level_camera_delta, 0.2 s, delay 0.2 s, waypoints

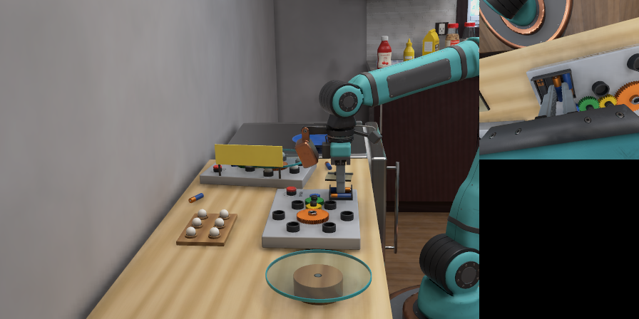R 228 476 1346, 0 100 0, -17 0 -99, 12. Camera 1392, -2 28 96, 100 6 0

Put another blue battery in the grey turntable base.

R500499500500501499510
